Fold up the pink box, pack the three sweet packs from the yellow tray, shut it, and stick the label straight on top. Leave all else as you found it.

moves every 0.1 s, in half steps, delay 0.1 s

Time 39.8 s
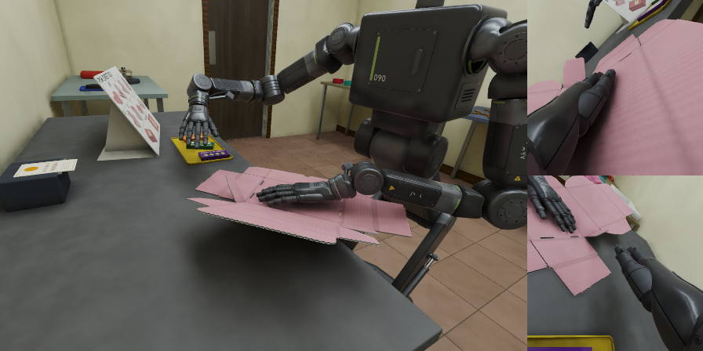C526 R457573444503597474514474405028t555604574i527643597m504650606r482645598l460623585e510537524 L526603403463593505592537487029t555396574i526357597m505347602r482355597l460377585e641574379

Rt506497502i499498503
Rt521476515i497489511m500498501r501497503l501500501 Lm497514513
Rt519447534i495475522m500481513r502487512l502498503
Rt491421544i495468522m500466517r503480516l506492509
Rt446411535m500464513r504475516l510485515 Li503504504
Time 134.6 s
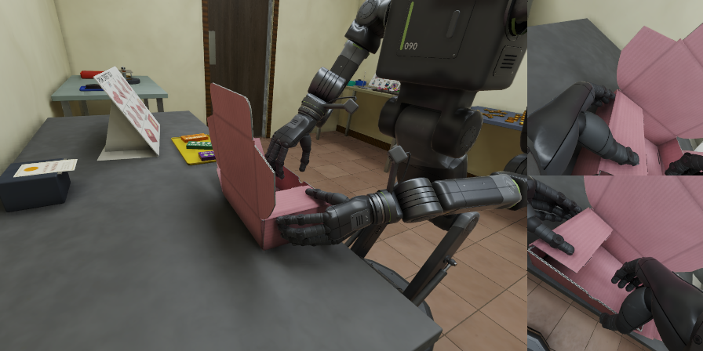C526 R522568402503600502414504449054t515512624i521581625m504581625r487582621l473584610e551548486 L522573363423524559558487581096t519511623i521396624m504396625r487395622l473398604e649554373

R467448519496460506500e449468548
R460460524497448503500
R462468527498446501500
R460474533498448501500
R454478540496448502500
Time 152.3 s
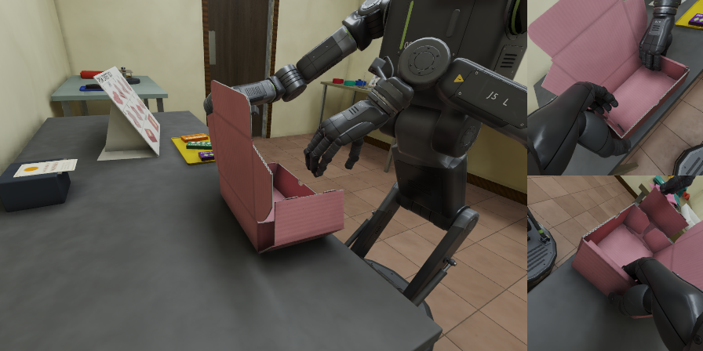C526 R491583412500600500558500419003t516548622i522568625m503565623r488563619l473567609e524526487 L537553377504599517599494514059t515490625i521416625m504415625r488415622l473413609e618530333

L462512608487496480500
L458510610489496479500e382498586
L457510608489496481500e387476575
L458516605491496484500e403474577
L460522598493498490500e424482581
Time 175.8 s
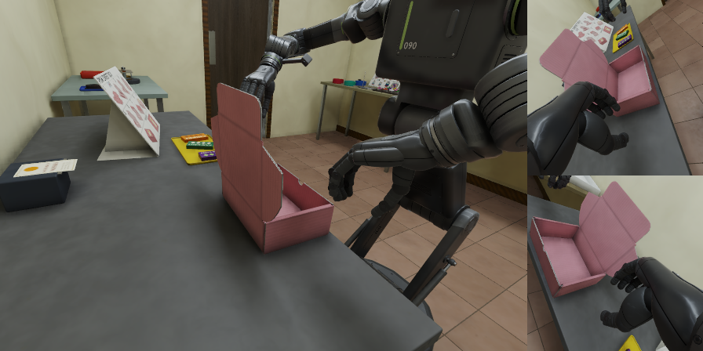C526 R499544440492598482467480408057t515511624i521583626m504583625r487583622l473585610e534492545 L546551334488598512568517429039t515480625i521426626m504426625r487426622l473423610e641492308

R491550534516456497500 L558482412500494500500
R493550534516454497500 L550482424500494500500
R492550532516454497500 L530490454
R492550532516454497500 L512494482
R492548532514456498500
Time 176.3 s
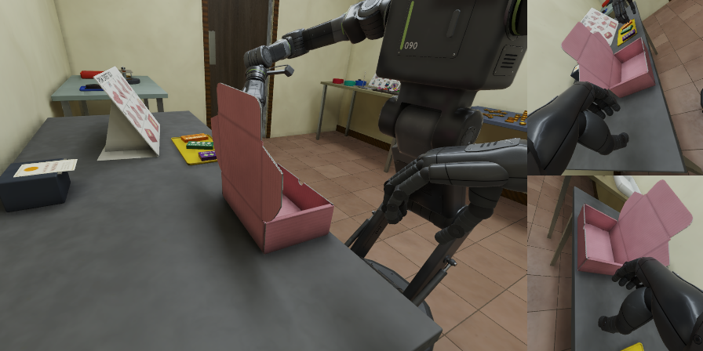C526 R498557449499600494503494400064t515507624i521586626m504586625r487586622l472589609e532495542 L555548319487598512570518431039t515480625i521426626m504426625r487426622l473423610e650489307

R493542529513460499500
R495528519508474499500
hold
hold
hold
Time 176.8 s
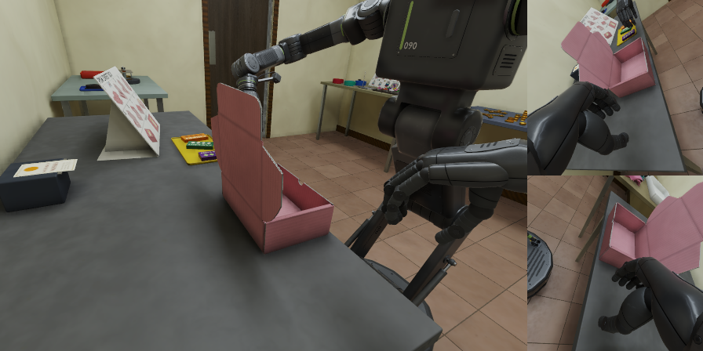C526 R496563453500600500522500402064t515507624i521586626m504586625r487586622l472589609e530499538 L555548319487598512570517431039t515480625i521426626m504426625r487426622l473423610e650489307

hold
hold
hold
R499498503
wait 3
B501497502
B502488506
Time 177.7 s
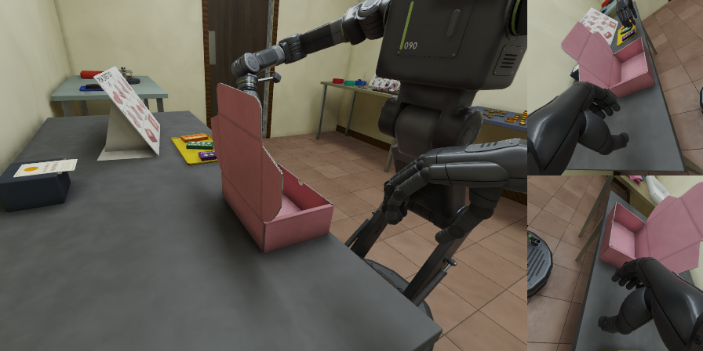C526 R496563453500600500522500402064t515507624i521586626m504586625r487586622l472589609e529499539 L555548319487598512570518431039t515480625i521426626m504426625r487426622l473423610e650489308

B505474512
R496500506500500500500 B508461519
B511450524
B512443527
B513439529
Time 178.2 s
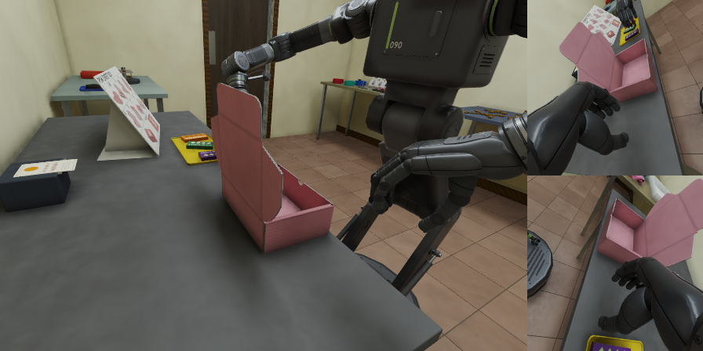C526 R484563460500600500527500404064t515507624i521586626m504586625r487586621l472589609e509498548 L551548329486598511574518435039t515480625i521426626m504426625r487426622l473423610e645489326

B513441530
B512446527
B510452523
R505498496 B507464518
B505476512
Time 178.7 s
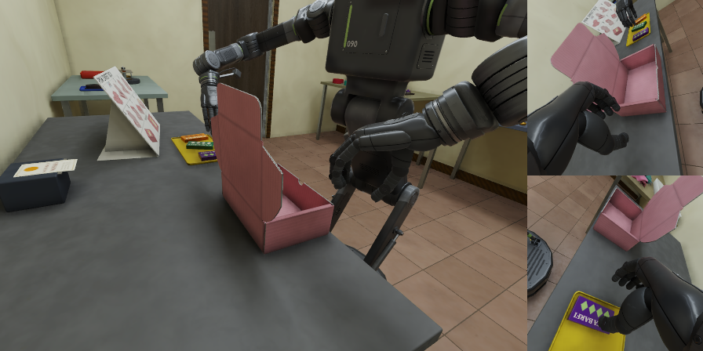C526 R463563469500600500536500407064t515507624i521586626m504586625r487586621l472589609e481499558 L541548345486599510580517443039t515480625i521426626m504426625r487426622l473423610e637489349

B502490505
hold
hold
hold
hold
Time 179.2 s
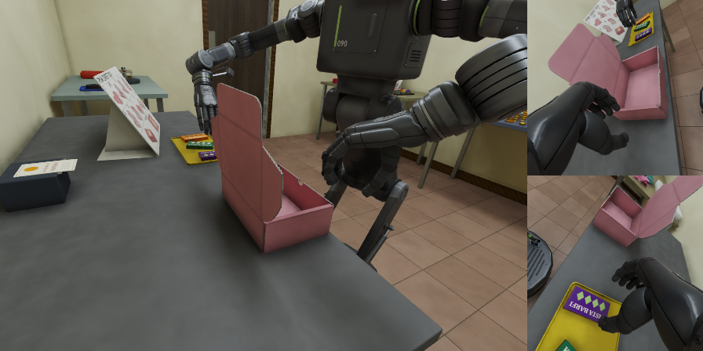C526 R461563468500600500538500407064t515507624i521586626m504586625r487586621l472589609e479499559 L541549346485598510581518444039t515480625i521426626m504426625r487426622l473423610e636489351

hold
hold
hold
hold
hold
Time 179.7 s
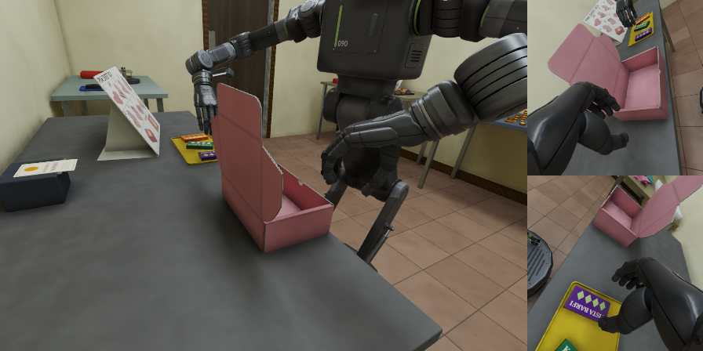C526 R460563469500600500538500407064t515507624i521586626m504586625r487586622l472589609e479499559 L541548347486598510581517444039t515480625i521426626m504426625r487426622l473423610e636489351

R502530506500496500500
R502560510500492500500
R503578512500490500500
R501572506
R502562504500496500500
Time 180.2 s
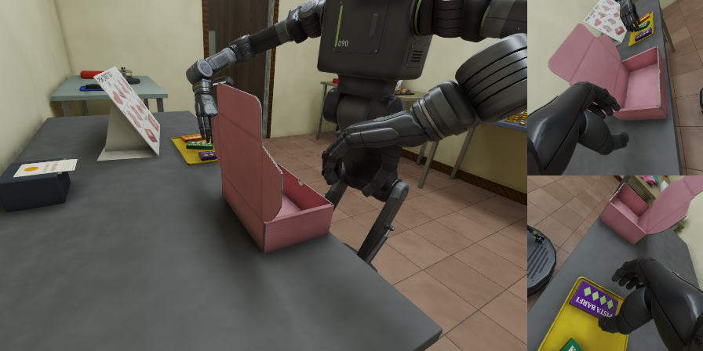C526 R460574471500600500542500409064t515507624i521586626m504586625r487586621l472589609e480504557 L541548347485598510581518444039t515480625i521426626m504426625r487426622l473423610e636489351

R502552504
R498540505
R497530508
R499516507
hold
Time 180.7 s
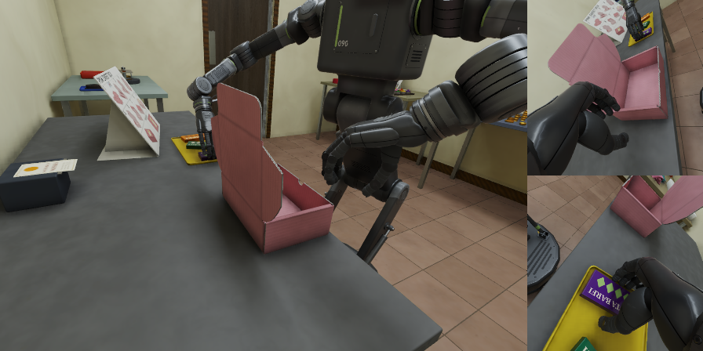C526 R460586472500600500543500410064t515507624i521586626m504586625r487586621l472589609e481509554 L541548347485598510581518444039t515480625i521426626m504426625r487426622l473423610e636489351

hold
hold
Rt500503500i500498500m500497500r500497500l500499500
Rt500506500i500496500m500495500r500495500l500497500
Ri500495500m500495500r500495500l500497500
Rt500505500i500495500m500495500r500495500l500496500
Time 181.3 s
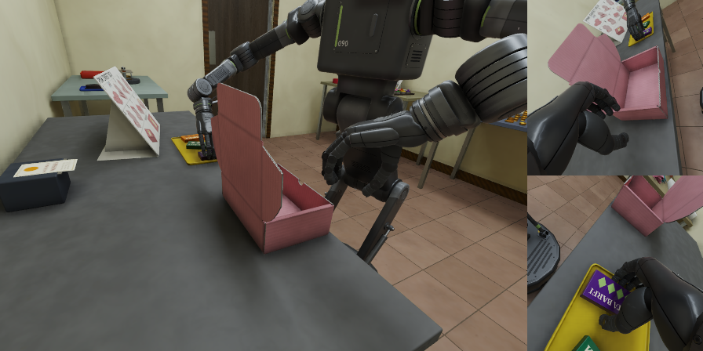C526 R460586472500600500543500410055t515512624i521582626m504582625r487582622l473586610e481509555 L541548347485598510581518444039t515480625i521426626m504426625r487426622l473423610e636489351

Rt500504500i500495500m500495500r500495500l500496500
Rt500504500i500495500m500495500r500495500
Rt500499500i500495500m500495500r500495500l500497500
Rt500503500i500499500m500500499r500496500l500494500
Rt500509499i500498499r500499500
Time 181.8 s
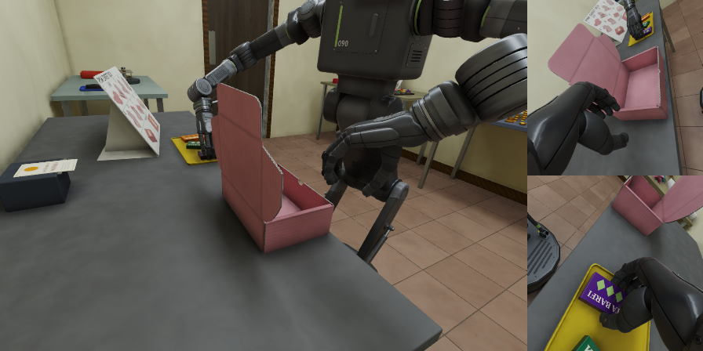C526 R460586472500600500543500410050t516512625i521577626m504577625r487576622l473579610e481509555 L541548347485598510581518444039t515480625i521426626m504426625r487426622l473423610e636489351

Rt500514498i499497499m500500499
Ri499495499m500498500r500499500
R500498500i500493500m500496500l500498500
hold
hold
Ri500493499
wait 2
